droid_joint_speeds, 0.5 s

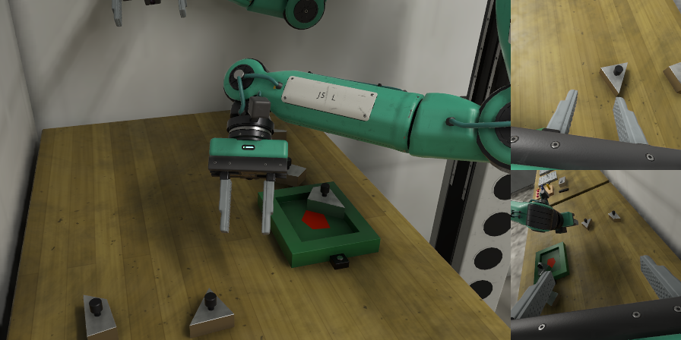R joints 30 2 -10 85 70 -97 121, 608 -16 303, -9 87 -48, 99 4 -12, 110. L joints 6 32 -34 104 -11 -109 -69, 451 389 101, 9 69 -72, 99 -13 0, 46. Torso joints 930. Camera 482 982 522, -7 -87 -49, -100 7 1

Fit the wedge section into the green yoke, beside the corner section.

[0.00, 0.00, 0.00, 0.01, 0.00, 0.00, 0.00, 0.00, 0.28, -0.18, 0.26, -0.61, 0.09, -0.06, 0.19, 0.58, 0.000]
